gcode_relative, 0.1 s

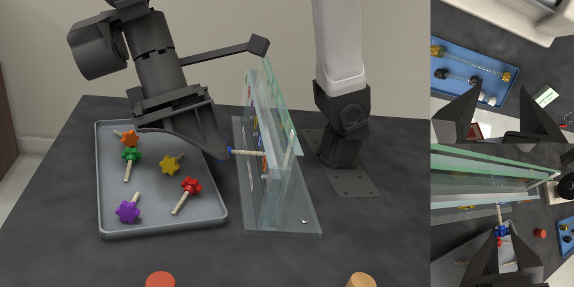R 275 -209 75, -33 52 -79, 7 85 52, 26. L 398 294 108, -6 1 -100, -7 100 1, 75. Camera 360 215 357, -15 -83 -53, -99 12 9

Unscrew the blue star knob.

T1 G91 G1 X0.1 Y0.0 Z-0.1 A9.8 B-1.0 C-0.5 S16.2
